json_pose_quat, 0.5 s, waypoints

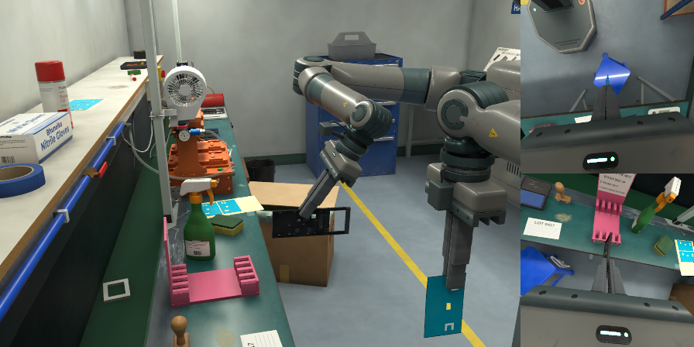R 570 -76 181, 54 -11 -84, 0 -99 13, 5. L 440 336 236, 0 0 -100, 0 100 0, 0. Base. Camera 806 906 632, -13 -93 -33, -99 15 -3
{"right": {"position": [0.570, -0.076, 0.181], "rotation": [0.062, 0.958, 0.016, 0.280], "gripper": 0.005}, "left": {"position": [0.440, 0.336, 0.236], "rotation": [0.002, 0.001, -1.000, 0.000], "gripper": 0.000}, "base": [0.000, 0.000, 0.000]}

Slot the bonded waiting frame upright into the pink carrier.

{"right": {"position": [0.597, -0.071, 0.178], "rotation": [0.062, 0.958, 0.019, 0.280], "gripper": 0.000}, "left": {"position": [0.440, 0.337, 0.236]}}
